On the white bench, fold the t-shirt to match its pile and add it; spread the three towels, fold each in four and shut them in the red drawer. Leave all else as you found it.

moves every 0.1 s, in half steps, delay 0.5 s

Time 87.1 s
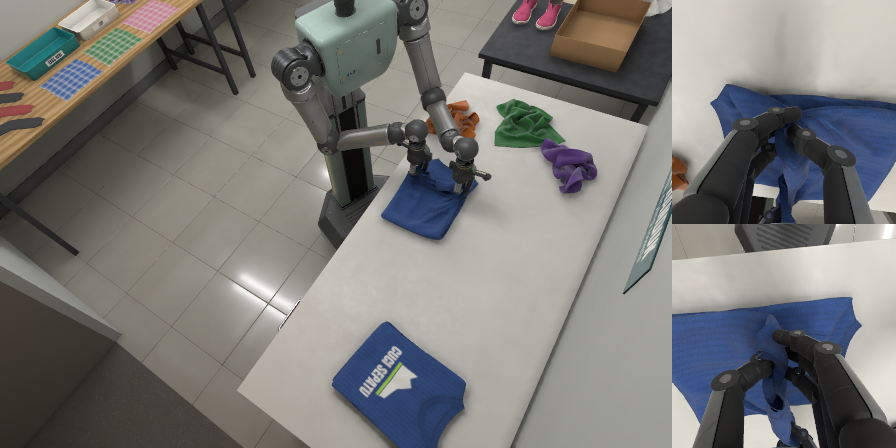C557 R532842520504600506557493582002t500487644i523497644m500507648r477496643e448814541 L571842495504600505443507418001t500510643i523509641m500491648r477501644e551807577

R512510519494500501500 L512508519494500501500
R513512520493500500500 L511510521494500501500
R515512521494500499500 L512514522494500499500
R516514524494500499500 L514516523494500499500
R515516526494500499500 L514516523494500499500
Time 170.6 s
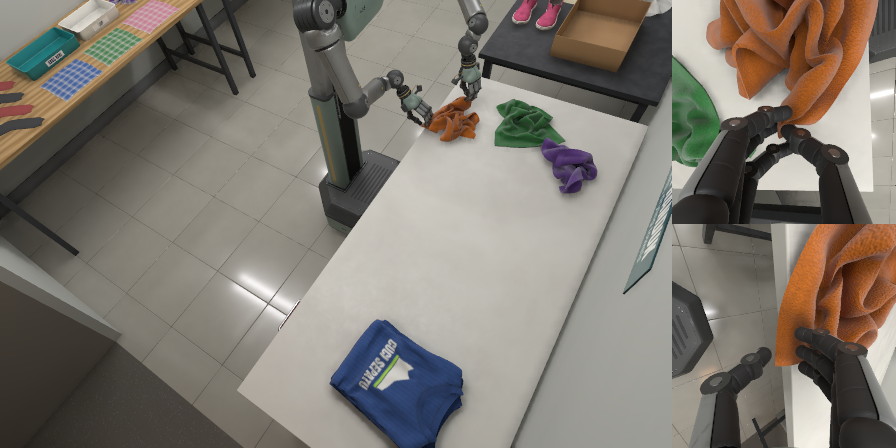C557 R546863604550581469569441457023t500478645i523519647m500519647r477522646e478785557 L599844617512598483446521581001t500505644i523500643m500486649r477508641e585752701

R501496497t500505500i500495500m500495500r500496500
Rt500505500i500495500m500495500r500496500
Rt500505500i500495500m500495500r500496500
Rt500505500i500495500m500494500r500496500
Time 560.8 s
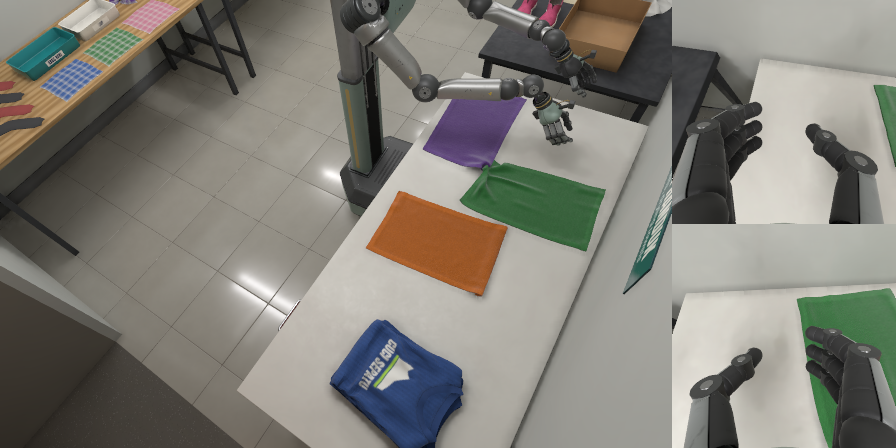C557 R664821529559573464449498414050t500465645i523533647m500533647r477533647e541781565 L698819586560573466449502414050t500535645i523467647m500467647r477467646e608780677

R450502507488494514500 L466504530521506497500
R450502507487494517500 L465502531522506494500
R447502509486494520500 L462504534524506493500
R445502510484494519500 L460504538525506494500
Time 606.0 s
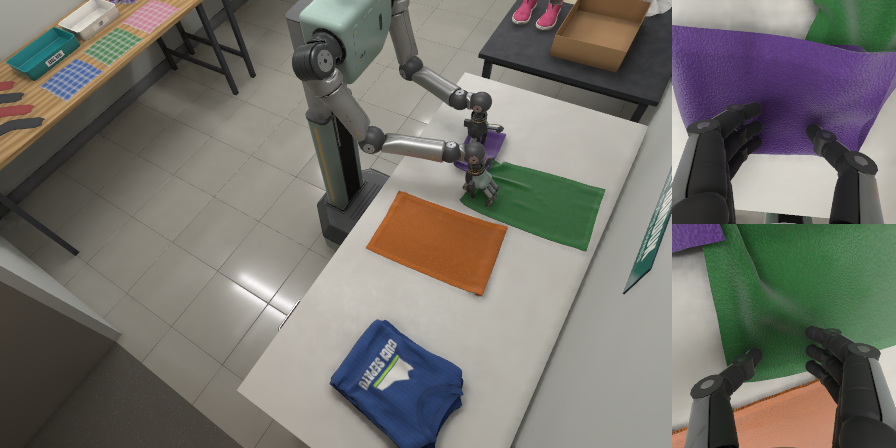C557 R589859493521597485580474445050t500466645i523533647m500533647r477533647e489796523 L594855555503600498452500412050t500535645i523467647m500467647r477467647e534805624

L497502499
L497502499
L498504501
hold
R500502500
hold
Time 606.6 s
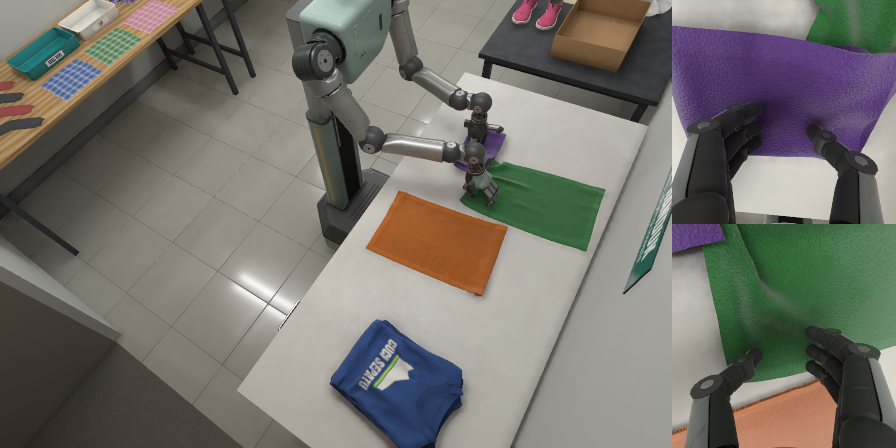C557 R589859493521597485580475445050t500466645i523533647m500533647r477533647e489796523 L595856555503600498452500412050t500535645i523467647m500467647r477467647e534805623

R497502499
L498500501
L498502501r500501500
hold
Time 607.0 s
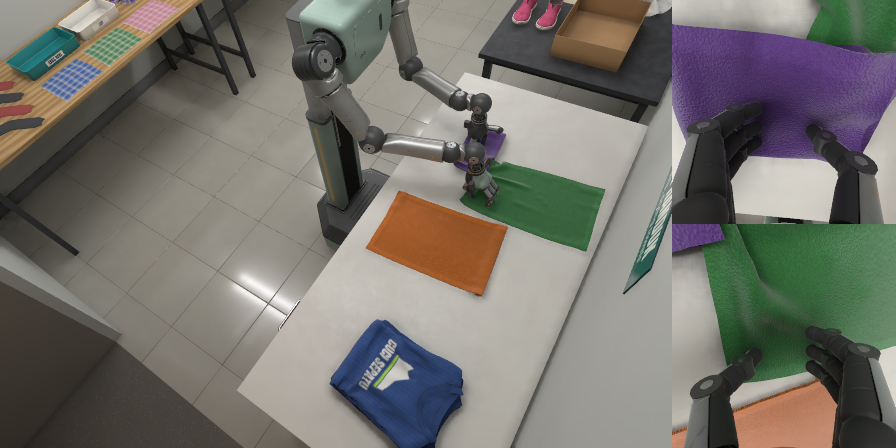C557 R589859493521597485580475445050t500466645i523533647m500533647r477533647e489796523 L595857555503600498452500412050t500535645i523467647m500467647r477467647e534805623

hold
R498502501499498498500t500499501
Lr500501499
hold
hold
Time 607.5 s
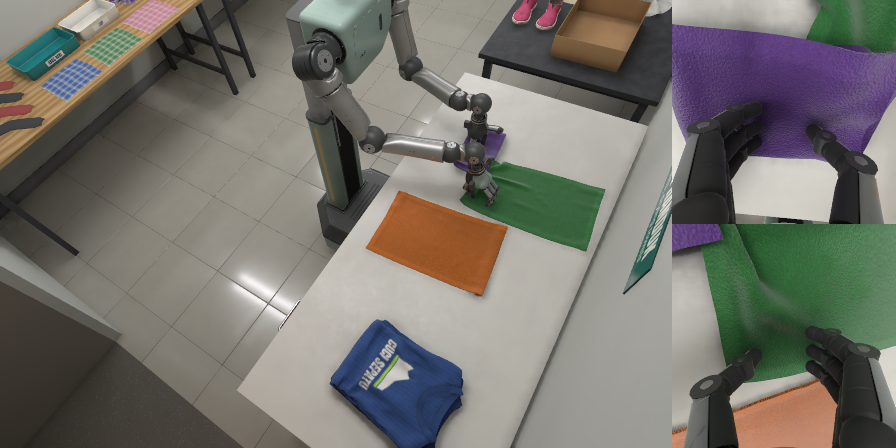C557 R589859492521597485580475445050t500465645i523533647m500533647r477533647e489796523 L595857555503600498452500412050t500535645i523467647m500467647r477467647e534805623

hold
Lm500499500
L499502498r500500501
R494502502 L496502501
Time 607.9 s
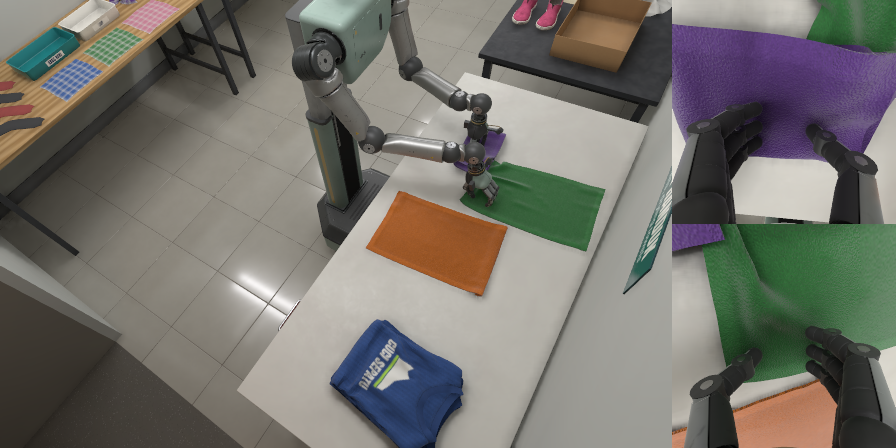C557 R589859493521597485580474446050t500465645i523533647m500533647r477533647e489796523 L595857555503600498452500412050t500535645i523467647m500467647r477467646e534805623

R489502505 L492500506
R484504509 L485500510i500501500
R479504512 L482500512t500499500
R476506514t500497500 L479502515
R474506515t500496500 L477502516
R472508516 L475502520
R471508518t500494501 L472502519
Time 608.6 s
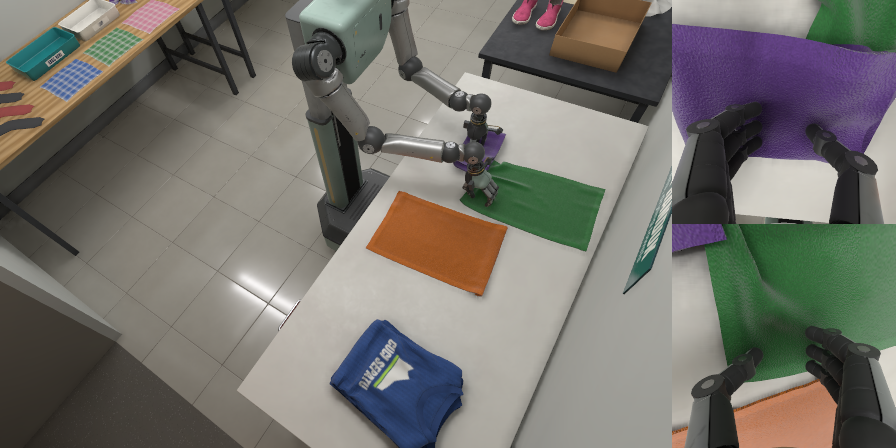C557 R588859493522597485580474446049t500467645i523533647m500533647r477533647e487797524 L593857556503600498452500412050t500535645i523467647m500467647r477467647e533805624

R467510520 L470502520
R464510522t500492501 L469502521
R463512523 L469502521t500500499r500499499
R463514523t500490501 L467504523
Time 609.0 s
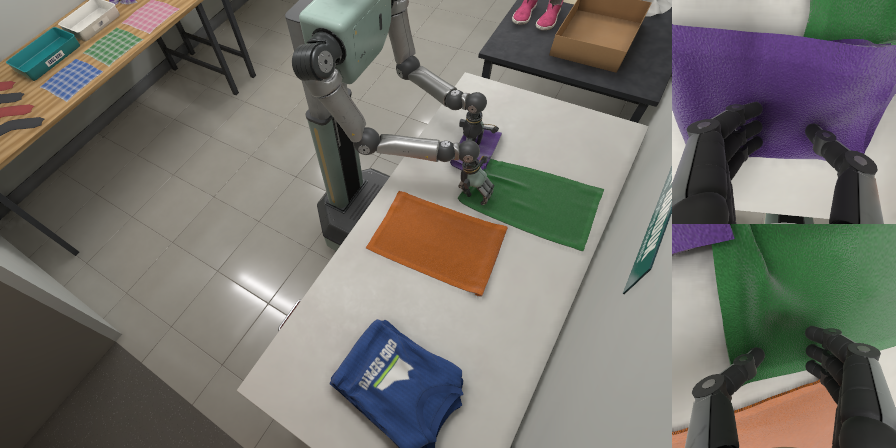C557 R584859496522596485580474446047t500468644i523533647m500533647r477533647e483800525 L589857559503600498452500413050t500534645i523467647m500467647r477467647e530806629

R461514524 L465502524
R459514525t500488502 L465502526
R459514525t500486503 L465502524
R458516524t500485503 L465502524t500500501r500500501
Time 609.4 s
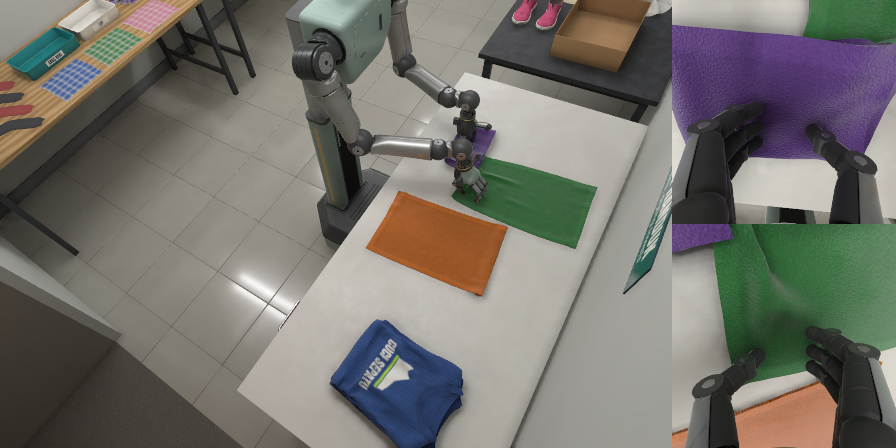C557 R577859501522596485580474446046t500470644i523533647m500533647r477533647e476803527 L583858563503600498452500412050t500534645i523467647m500467647r477467647e527807634

R458516527t500484503 L465504524t500501501
R458518527t500483503 L465502524
R456518525t500482503 L465502524
R458518524 L467504523i500500499
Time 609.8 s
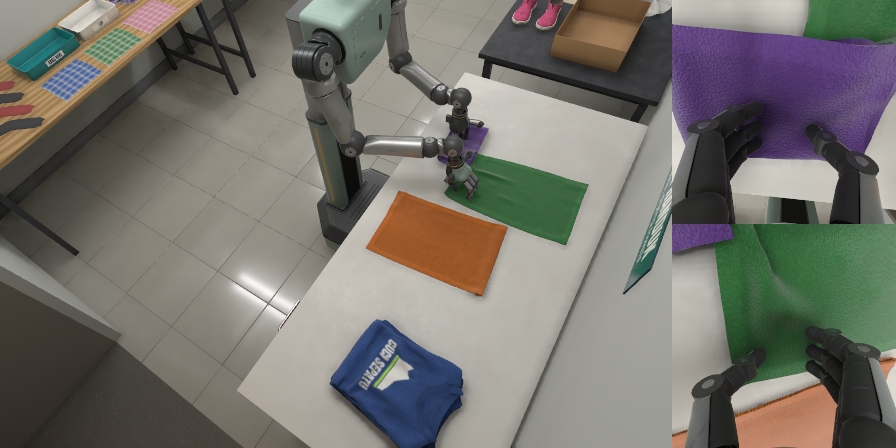C557 R571860505522596485580474446045t500470643i523533647m500533647r477533647e469805529 L576858568503600498452500413050t500534644i523467647m500467647r477467646e523808641

R460518523t500481502 L469504521
R461518522t500480502 L470502520
R464518522 L472502519
R464518522t500479502 L474504518
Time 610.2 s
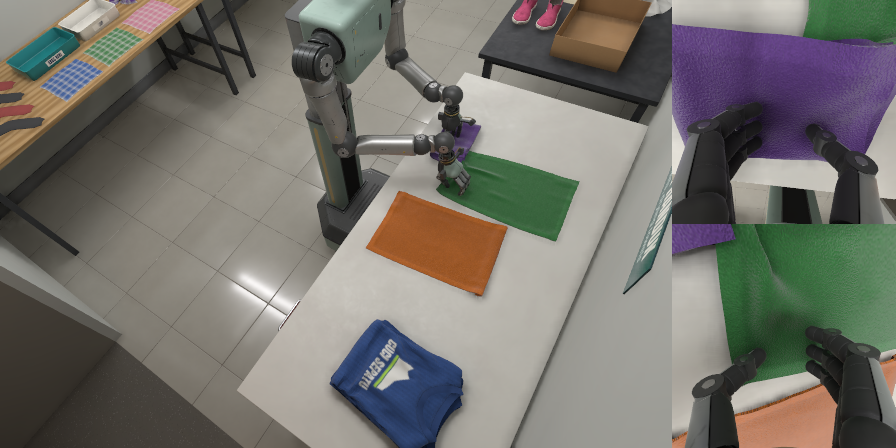C557 R564860510522596486580474446046t500470644i523533647m500533647r477533647e461806530 L570858572503600498452500412050t500535645i523467647m500467647r477467646e520807648

R466518518 L475504517i500500501
R468516517 L477502516m500499500
R471516515 L479502515
R476516514t500481501 L483502511i500500501
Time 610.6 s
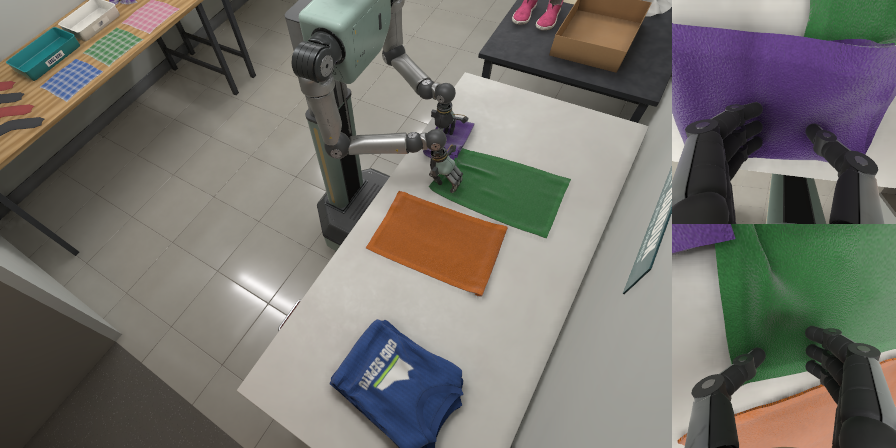C557 R558859514522597486580474446047t500468644i523533647m500533647r477533647e455807530 L564858576504600498452500412050t500535645i523467646m500467647r477467646e518807654

R481516511 L487502509
Rt500483501 Lt500499500r500499501
R489516502
Rt500485501 Li500499500
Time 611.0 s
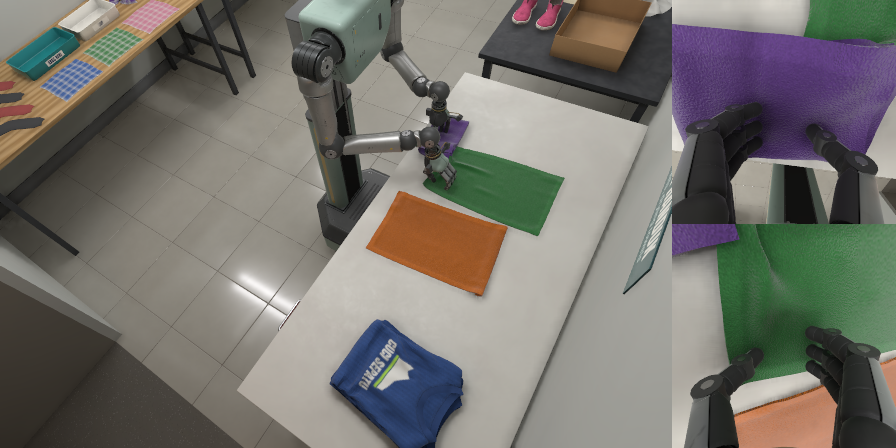C557 R553859517522597486580474446050t500466645i523533647m500533647r477533647e450807530 L560858579503600498452500412050t500535645i523467646m500467646r477467646e517806659

Rt500486501 Lr500499500
Rt500487501
hold
Rt500488502
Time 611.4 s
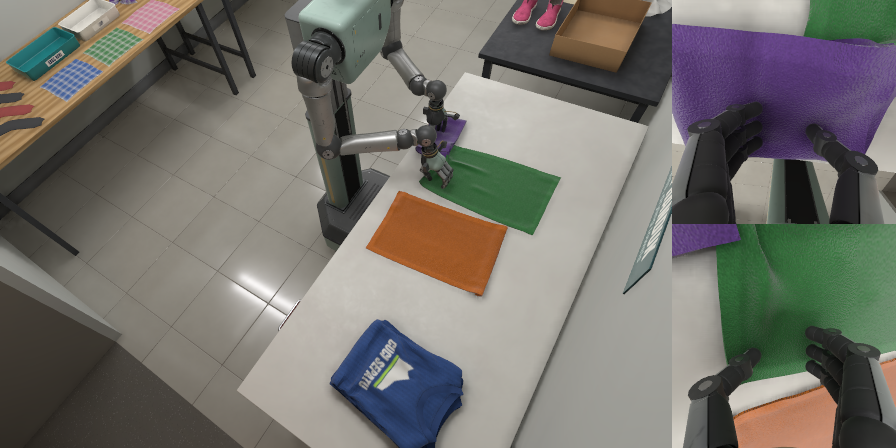C557 R551859519522597486580474446052t500464645i523533647m500533647r477533647e449807530 L558858580503600498452500413050t500535645i523467647m500467646r477467647e516805660

R492512503t500489502 L498500501
R491500501497500499500 L498490501500502500500i500500499
R493488500t500490502 L498478501499502498500
R499478498t500493501 L498470501498502497500
R501470497498500497500t500498500 L502466499498504497500
R502466496t500506499 L503466498498504497500m500501500
R502468496t500509499 L506468498497504495500i500500501r500501500
R504472495499502498500t500509499 L505472497497504495500
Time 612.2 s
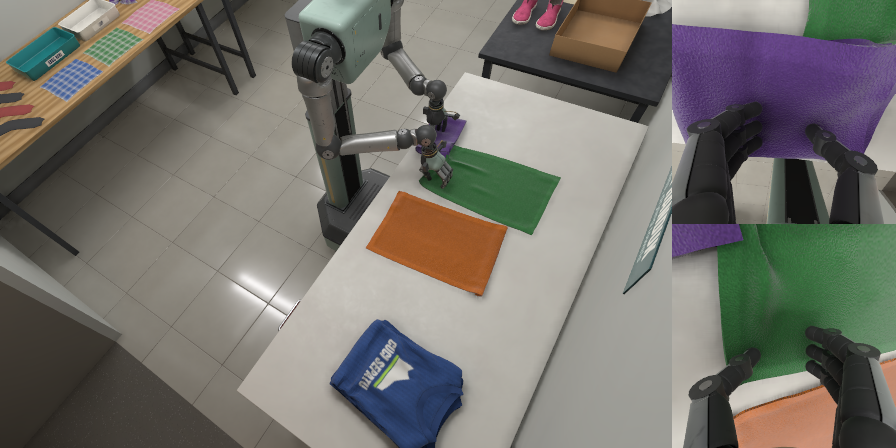C557 R550858519521597486580475446058t500458646i523533647m500533647r477533647e448807529 L558856580504600498451500413050t500534645i523467646m500467646r477467647e518805661

R503478493t500506499 L507478495499508496500
R505484489 L510486493504514492500
R508488487 L515488490507520488500
R510490483 L523490487508524487500
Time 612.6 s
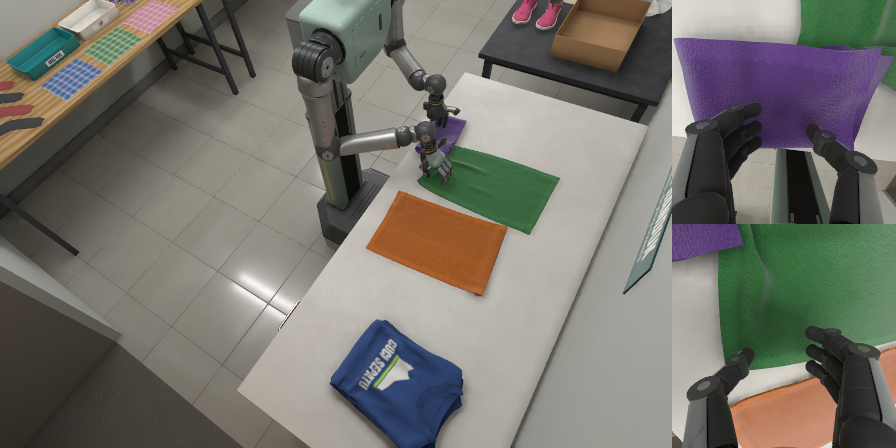C557 R551851518522596485580473446056t500459646i523533647m500533647r477533647e449807528 L559849580507600496448500414050t500534645i523467646m500467646r477467647e522804663

R511490480 L530490484510526486500
R513490479 L537490480509526484500
R515492475 L540492477509526484500
R515494473 L545492474510528486500
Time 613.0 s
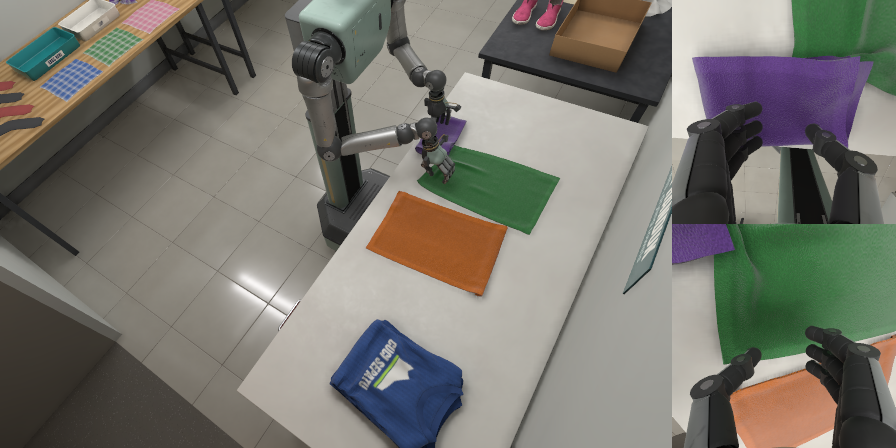C557 R552848516523596484579472445051t500465645i523533647m500533647r477533647e451807528 L561845578511599497442504419050t500534645i523467647m500467646r477467647e528804663

R519492470 L550492473511528485500
R519492470 L551496472510528483500
R519494470 L553496471510528483500
R520496472 L552496469510528483500
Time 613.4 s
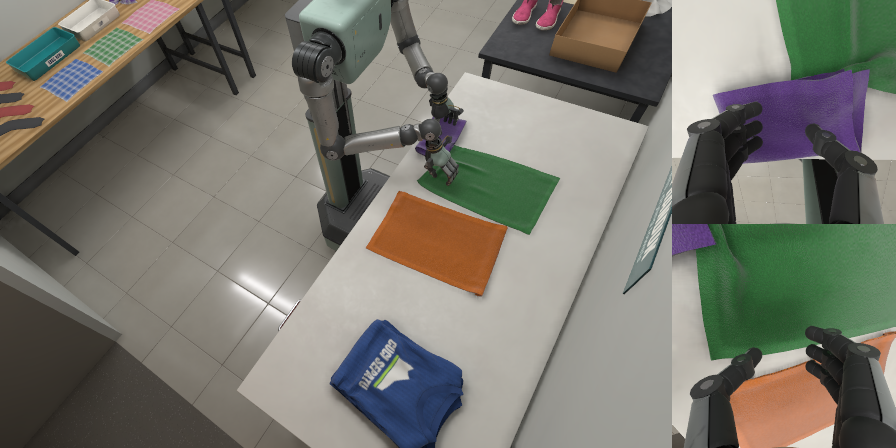C557 R556846511523596484579472445051t500465645i523533647m500533647r477533647e454807529 L570843574523597501427518434050t500534645i523467647m500467646r477467647e539802659

R521498474 L547498470510530486500
R519498475 L543498471507532493500
R521498478501498502500 L540498470507534500500
R520498479 L539500471506534505500
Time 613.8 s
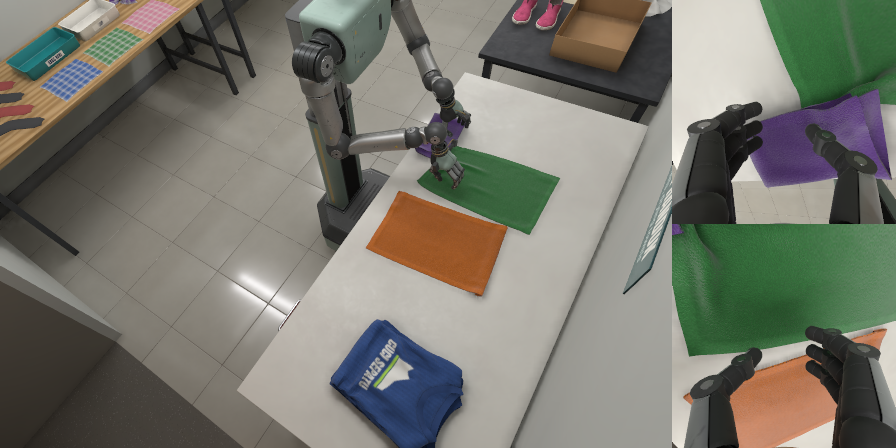C557 R560845505522596484579473445051t500465645i523533647m500533647r477533647e460807529 L580842568534594503419531450049t500534645i523467647m500467646r477467647e548800654

R520498479502500503500 L539500468505536507500
R518500480 L536500468506534508500
R518500480502500503500 L535502469506534508500
R518502480 L533502470506534508500
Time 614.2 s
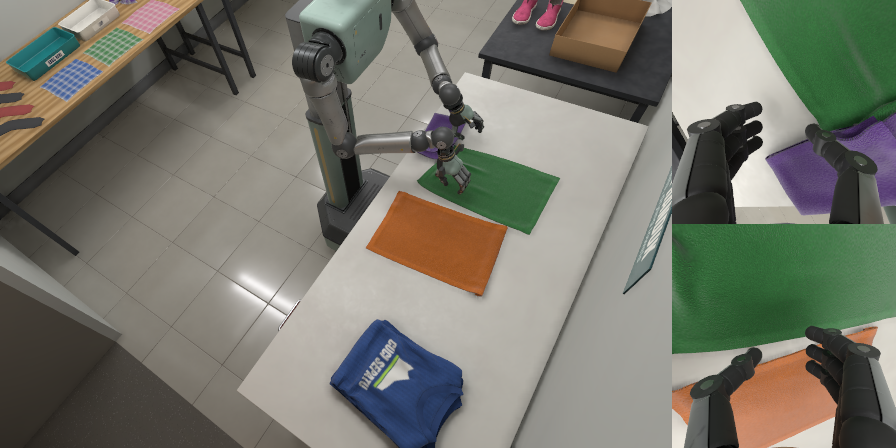C557 R565845499522596484579473446051t500465645i523533647m500533647r477533647e466806529 L591841562541591501413540472049t500534645i523467647m500467646r477467647e551800648

R519502482501500502500 L531504471506532508500
R519502485501500502500 L530504470505530507500
R517502486502500503500 L529504471505528507500
R514502485 L527504472505528507500
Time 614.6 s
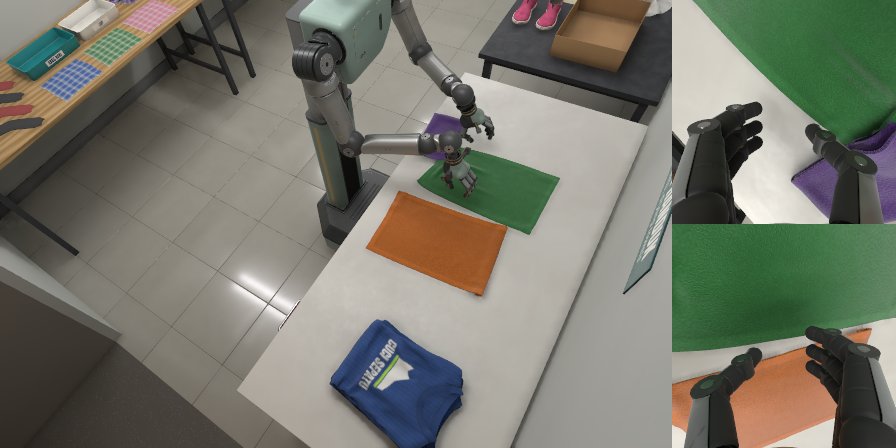C557 R569845495520597486580476445051t500465645i523533647m500533647r477533647e473804528 L600842555535594496406535498049t500534645i523467647m500467646r477467647e543804638

R514502485501500502500 L525504473505526507500
R514502488501500502500 L522504475505524507500
R515502490501500502500 L520504476503524505500
R513504491501500502500 L519504478503522505500
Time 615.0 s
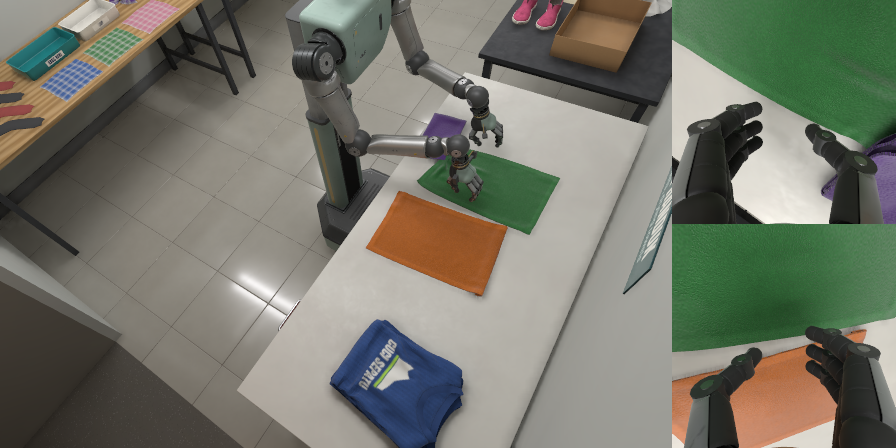C557 R574846490518598488581479445051t500465645i523533647m500533647r477533647e479801526 L607844547526596492407527525049t500534645i523467647m500467646r477467647e542803626

R510504490501500502500 L517504479502518506500
R510502490501500502500 L516504482503516505500
R508502494 L510504486502514503500
L505500494501508502500
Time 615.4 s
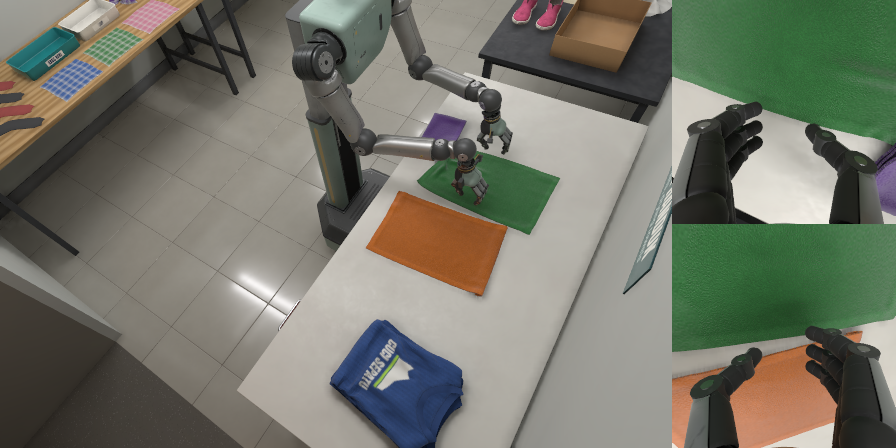C557 R578847487516598489581480445051t500465645i523533647m500533647r477533647e484799524 L612845541519598491412521543049t500534645i523467647m500467646r477467647e544800616

R498498501
hold
hold
hold
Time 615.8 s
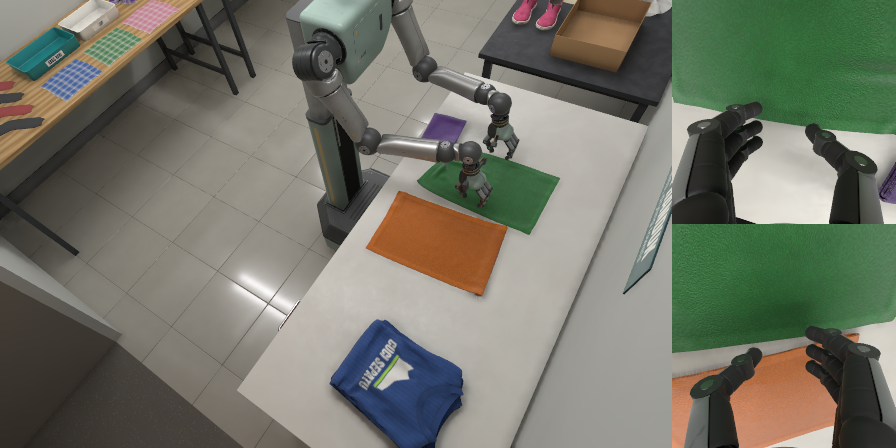C557 R580848485515598490581482445051t500465645i523533647m500533647r477533647e487797523 L616847537514599491418517555049t500534645i523467647m500467646r477467647e548797610

hold
R499500498 L500500500
hold
hold
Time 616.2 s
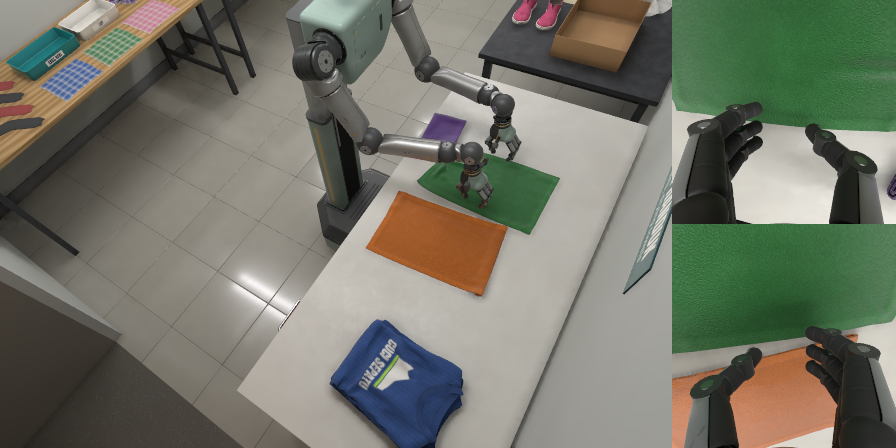C557 R580848485515598489581482445051t500465645i523533647m500533647r477533647e487797523 L616847537514599491418516555049t500534645i523467647m500467646r477467647e548797609

hold
B502500500
B508501500
B517501500
B527502500
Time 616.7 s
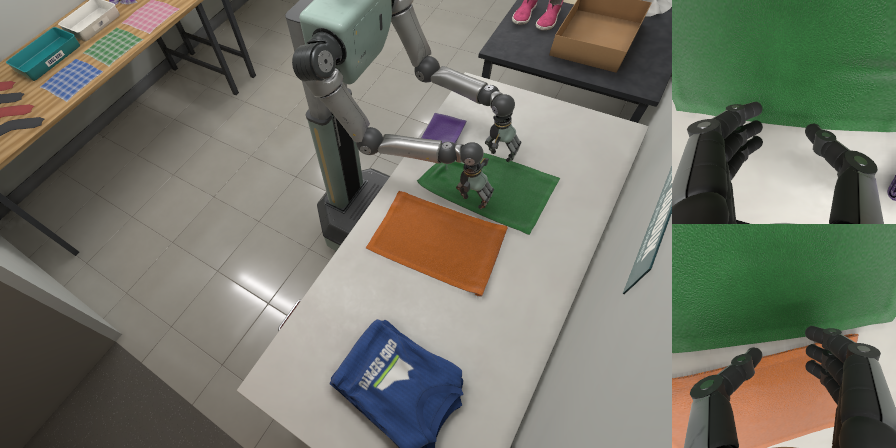C557 R580848485515598489581482445051t500465645i523533647m500533647r477533647e487797523 L616847537514599491418516555049t500534645i523467647m500467646r477467647e548796609

B536503500
B543503500
B549503500
B550504500
B550504500
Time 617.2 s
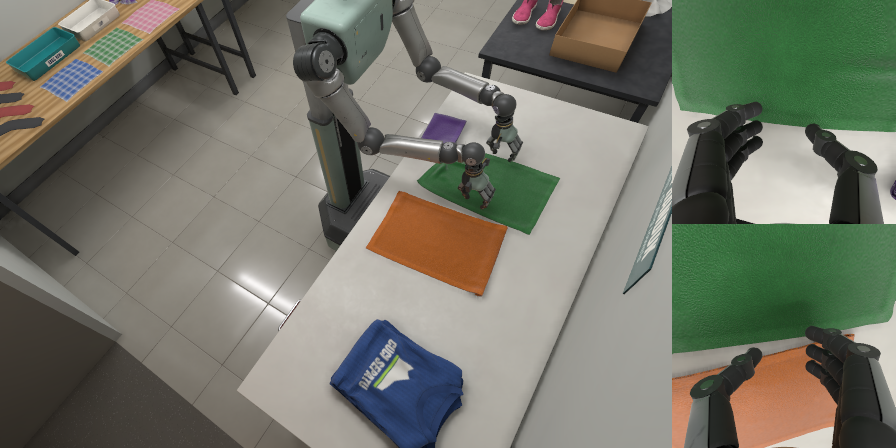C557 R584847483515598489581482445051t500465645i523533647m500533647r477533647e493797520 L620846535514599490418517555049t500534645i523467647m500467646r477467647e554796606

B547504500
B543503500
B538503499
B529502500
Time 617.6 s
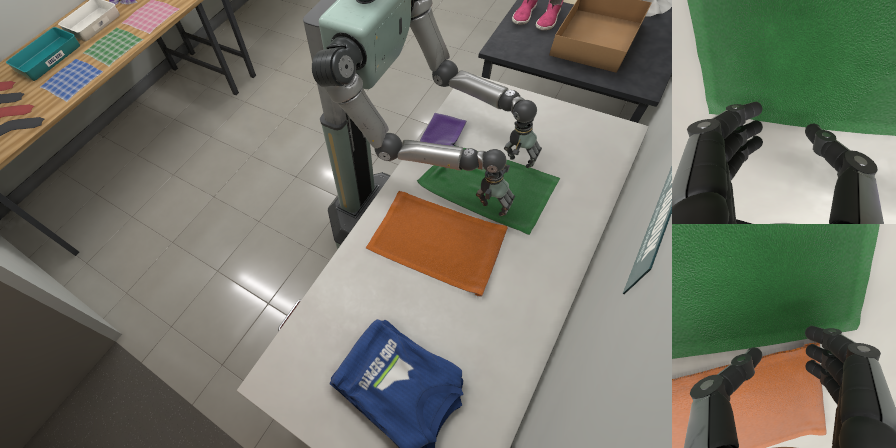C557 R601848472515598490581482445051t500465645i523533647m500533647r477533647e511797509 L637847524514599491418516555049t500534645i523467647m500467646r477467647e572796596

B520501500
B510501500
hold
hold
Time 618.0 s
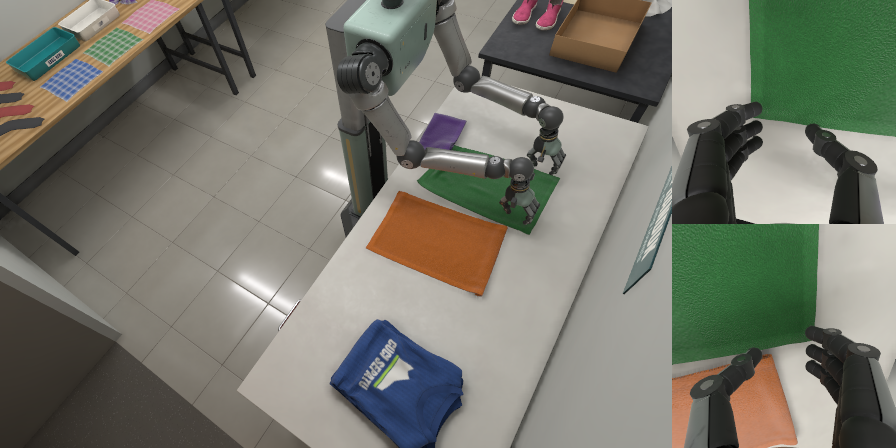C557 R619848462515598489581482445051t500465645i523533647m500533647r477533647e527797500 L655847514514599491418516555049t500534645i523467647m500467646r477467647e588797586

hold
hold
hold
hold
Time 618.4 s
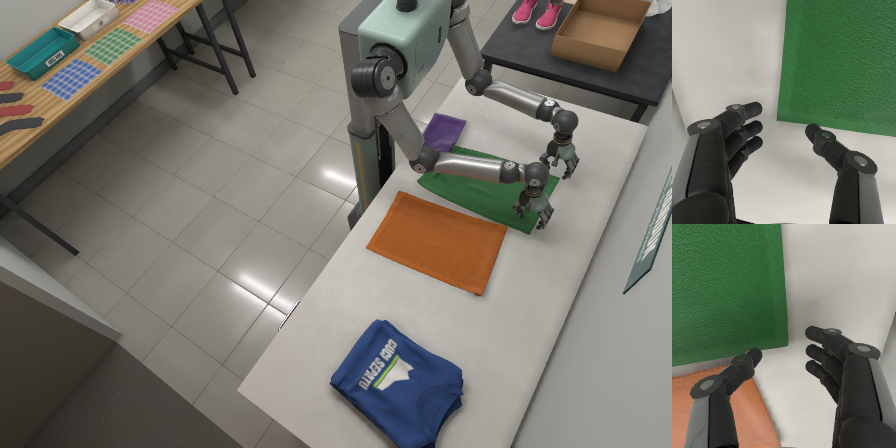C557 R625848458514598490581482445051t500465645i523533647m500533647r477533647e532798497 L661847510513599491418516555049t500534645i523467647m500467646r477467647e593797583

hold
hold
hold
hold
